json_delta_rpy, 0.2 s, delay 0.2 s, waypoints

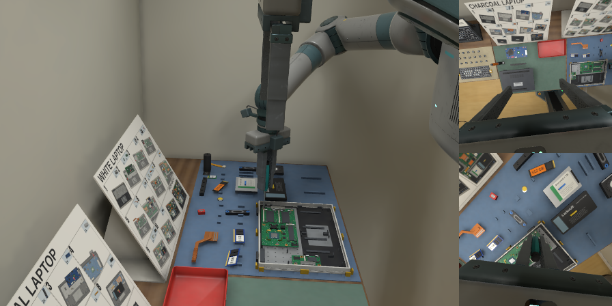R 435 -395 94, 0 0 -100, -79 -61 0, 19. L 485 193 513, 0 0 -100, 0 -100 0, 128. Base. Camera 550 908 736, -1 -92 -39, -100 -1 3

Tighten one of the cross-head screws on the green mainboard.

{"right": {"position": {"x": 0.0, "y": -0.2, "z": -3.0}, "rotation": {"roll": 0.2, "pitch": -0.1, "yaw": -63.4}, "grip": 0.00}, "left": {"position": {"x": 0.5, "y": -0.2, "z": 0.1}}, "base": {"forward": 0.0, "left": -0.5, "turn_left": 0.0}}
